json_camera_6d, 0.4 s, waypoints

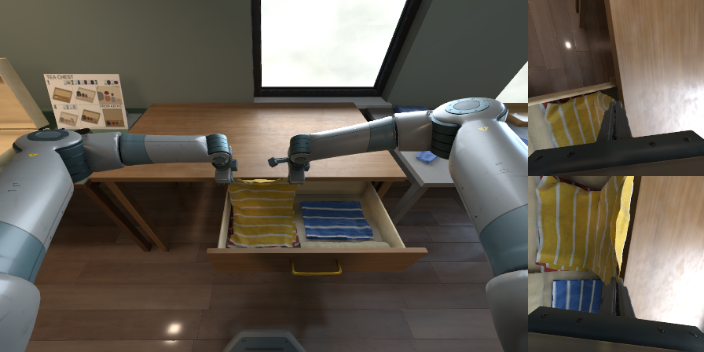R 111 13 819, 0 35 94, 0 -94 35, 3. L -138 13 818, 0 36 93, 0 -93 36, 3. Base. Head 0 45. Camera 1412, 0 -70 -71
{"right": {"position": [0.111, 0.013, 0.819], "rotation": [-1.000, 0.002, 0.002, -0.001, -0.935, 0.354], "gripper": 0.003}, "left": {"position": [-0.138, 0.013, 0.818], "rotation": [-1.000, -0.001, -0.003, 0.000, -0.934, 0.357], "gripper": 0.003}, "base": [0.000, 0.000, 0.000], "head": [0.001, 0.787]}

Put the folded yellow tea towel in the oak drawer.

{"right": {"position": [0.112, 0.168, 0.816], "rotation": [-1.000, 0.003, 0.001, -0.002, -0.822, 0.570], "gripper": 0.002}, "left": {"position": [-0.138, 0.168, 0.816], "rotation": [-1.000, 0.000, -0.001, -0.001, -0.818, 0.575], "gripper": 0.000}, "base": [0.000, 0.000, 0.000], "head": [0.001, 0.784]}
